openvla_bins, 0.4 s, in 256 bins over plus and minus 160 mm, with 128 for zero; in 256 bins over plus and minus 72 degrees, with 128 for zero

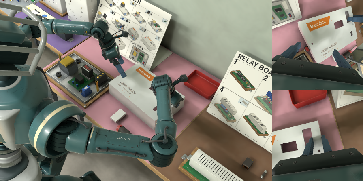R 159 51 1460, 29 37 88, 69 56 -46, 27. L -61 -101 1526, 43 72 54, 11 55 -83, 110. Base. Camera 1214, 0 -65 -76

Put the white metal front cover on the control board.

128 128 128 128 128 128 0 127 134 118 120 110 108 255 128 128 128
